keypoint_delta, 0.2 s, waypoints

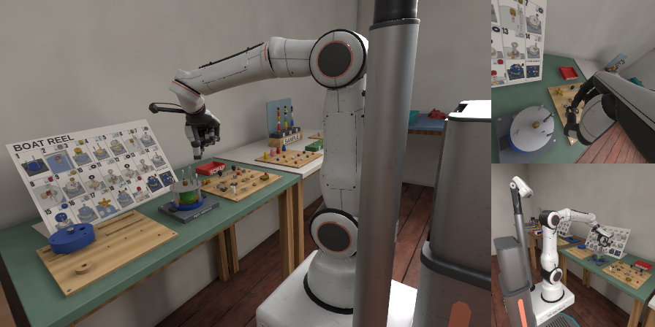R -182 255 919, -1 100 7, 2 -7 100, 6, tips 25 47 155, 26 83 158, 9 64 89, -14 61 80, -31 59 72. Base. Camera 426, -2 30 95, 100 8 0

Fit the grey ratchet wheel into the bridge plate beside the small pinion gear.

R470502483502499504507500492t501509496i502490495m500500500r500500500l501499500 B500500500
